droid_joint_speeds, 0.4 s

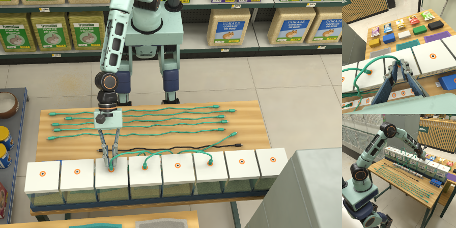R joints 19 38 2 90 54 15 -67, 748 -168 1025, 71 0 -71, 0 -100 0, 12. Torso joints 373. Camera 1407 -89 2280, -56 10 -82, 9 99 6

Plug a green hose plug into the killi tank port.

[-0.07, 0.13, -0.10, -0.08, -0.06, 0.06, 0.10, 1.00, -0.001]
